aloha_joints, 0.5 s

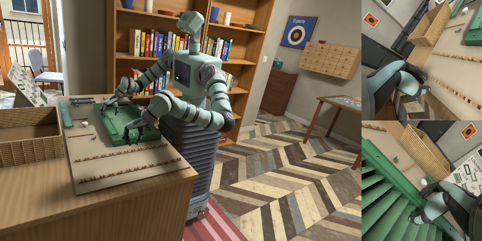R joints 42 25 -41 108 49 -111 91, 499 -75 74, 1 0 -100, 100 1 1, 53, tips 12 7 104, 20 72 106, 6 72 106. L joints 27 62 -3 97 93 -87 21, 521 401 162, -1 0 -100, -94 34 1, 12, tips 12 -27 104, 20 -51 105, 6 -52 105. Torso joints 255. Base. Camera 771 1096 600, -50 -77 -40, -86 49 13
[0.467, 1.078, -0.044, 1.692, 1.624, -1.520, 0.371, 0.15, 0.012, -0.027, 0.104, 0.020, -0.051, 0.105, 0.006, -0.052, 0.105, 0.730, 0.434, -0.711, 1.880, 0.856, -1.942, 1.585, 0.65, 0.012, 0.007, 0.104, 0.020, 0.072, 0.106, 0.006, 0.072, 0.106, 0.255, 0.000, 0.000, 0.000]

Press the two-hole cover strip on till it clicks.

[0.478, 1.072, -0.052, 1.679, 1.621, -1.522, 0.367, 0.14, 0.013, -0.027, 0.104, 0.020, -0.051, 0.105, 0.006, -0.052, 0.105, 0.704, 0.440, -0.738, 1.856, 0.815, -1.877, 1.567, 0.65, 0.013, 0.007, 0.104, 0.020, 0.072, 0.106, 0.006, 0.071, 0.105, 0.255, 0.000, 0.000, 0.000]
